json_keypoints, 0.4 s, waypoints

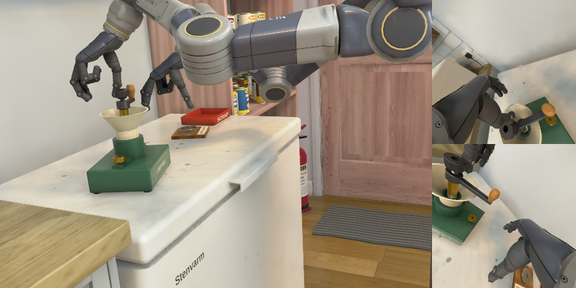R 573 -152 984, 0 0 -100, 100 0 0, 96, tips 15 -12 123, 24 105 124, 6 106 125, -10 40 66, -21 39 60. L 674 21 1053, 0 0 -100, -99 -15 0, 45, tips 18 -17 124, 23 -78 125, 6 -78 126, -10 -40 66, -21 -39 59. Base. Camera 240 1001 1208, 18 -95 -27, -98 -16 -8
{"right": {"points": [573.4, -152.4, 1104.1, 515.0, -152.1, 984.3, 631.0, -152.1, 983.9], "thumb": [15.0, -12.3, 123.0], "index": [24.0, 105.4, 124.4], "middle": [6.1, 106.3, 125.3], "ring": [-10.2, 39.7, 66.2], "little": [-21.1, 39.3, 60.0]}, "left": {"points": [674.7, 20.3, 1173.2, 641.8, 15.9, 1053.3, 706.5, 25.8, 1053.1], "thumb": [18.4, -17.4, 124.3], "index": [23.4, -77.7, 125.4], "middle": [5.9, -78.0, 125.6], "ring": [-10.0, -40.2, 65.8], "little": [-21.0, -39.4, 59.3]}, "base": [0.0, 0.0, 0.000]}

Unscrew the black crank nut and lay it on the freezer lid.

{"right": {"points": [572.4, -149.6, 1105.3, 514.2, -149.6, 985.4, 630.2, -149.5, 985.2], "thumb": [14.9, -12.0, 123.1], "index": [23.6, 105.5, 124.3], "middle": [5.4, 106.3, 125.3], "ring": [-10.3, 39.8, 65.8], "little": [-20.8, 39.4, 60.1]}, "left": {"points": [645.3, 42.5, 1172.4, 610.4, 43.8, 1052.6, 678.4, 41.3, 1052.1], "thumb": [13.2, -15.2, 124.0], "index": [23.3, -77.6, 125.4], "ring": [-10.1, -40.2, 65.9], "little": [-21.4, -39.5, 58.7]}, "base": [-0.1, 0.1, 0.000]}
